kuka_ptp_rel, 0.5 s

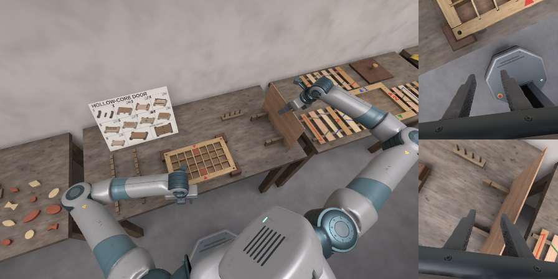R joints 99 76 -97 103 86 -69 9, 625 -506 1089, 39 8 -92, 31 -95 6, 50. L joints 71 34 -89 140 73 -96 89, 373 121 949, 0 0 -100, -26 -97 0, 49. Torso joints 787. Base. Camera 110 108 1904, 49 -19 -85, -33 -94 2

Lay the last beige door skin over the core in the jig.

R: PTP_REL {A1 -1.64, A2 -0.69, A3 1.83, A4 -6.52, A5 -1.69, A6 3.28, A7 6.01}
L: PTP_REL {A1 0.00, A2 0.02, A3 0.00, A4 0.08, A5 -0.02, A6 -0.01, A7 0.05}
